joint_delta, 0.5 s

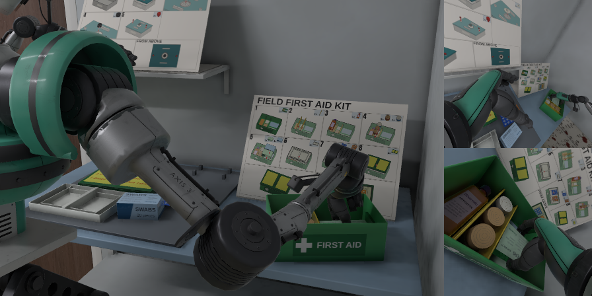R joints -5 49 24 93 63 -62 -44, 455 -535 43, 11 -24 -96, 91 41 0, 64, tips 14 4 124, 23 83 125, 7 83 126, -10 43 56, -22 42 51. L joints 50 41 -19 127 75 -70 67, 439 34 386, -11 -83 -55, -98 17 -7, 96, tips 15 12 123, 21 -106 124, 4 -106 125, -13 -107 122, -28 -104 102. Torso joints 265. Base. Camera -470 -656 507, 87 39 -29, 41 -91 -1

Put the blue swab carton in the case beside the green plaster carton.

R535539448502457454572512t501497500i500509500m500509500r500498506l501497505 L500500500499500500499500 B500500500
